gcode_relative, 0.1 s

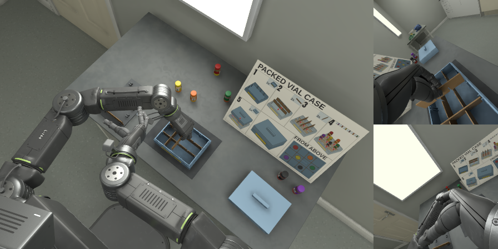R 425 95 382, 29 92 -28, 89 -36 -27, 81, tips 13 -10 103, 18 89 104, 3 90 105, -11 90 102, -24 88 86. L 558 2 86, -2 -1 -100, -1 100 -1, 0, tips 13 -34 104, 21 -44 106, 5 -44 105, -8 -34 49, -17 -34 44. Base. Camera 294 -228 1093, 29 23 -93, 62 -78 0

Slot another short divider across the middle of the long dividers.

T2 G91 G1 X0.2 Y0.0 Z-2.5
